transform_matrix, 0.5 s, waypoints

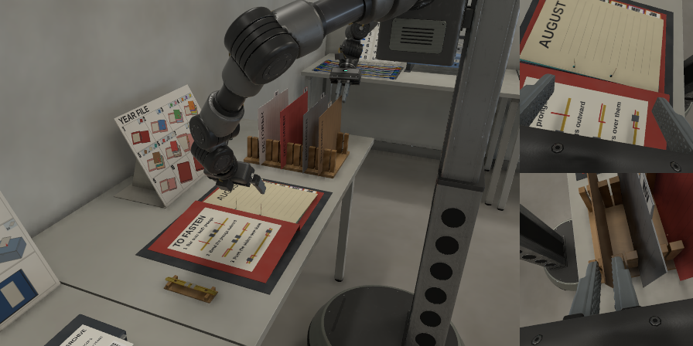R 322 -349 207, -4 67 -74, 100 0 -5, 14. L 414 338 145, -1 -70 -71, -100 1 0, 110. Base. Camera -40 1306 690, 35 -83 -43, -92 -39 1
right matrix: 0.037 0.999 -0.035 0.322 0.744 -0.004 0.668 -0.349 0.667 -0.051 -0.743 0.207; gripper: 0.014
left matrix: -0.004 -1.000 -0.007 0.414 -0.709 0.008 -0.705 0.338 0.705 0.002 -0.709 0.145; gripper: 0.110
base: 0.000 0.000 0.000

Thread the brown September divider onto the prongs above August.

right matrix: 0.037 0.999 -0.036 0.322 0.744 -0.004 0.668 -0.349 0.667 -0.052 -0.743 0.207; gripper: 0.000
left matrix: -0.003 -1.000 -0.007 0.415 -0.709 0.008 -0.705 0.339 0.705 0.003 -0.709 0.145
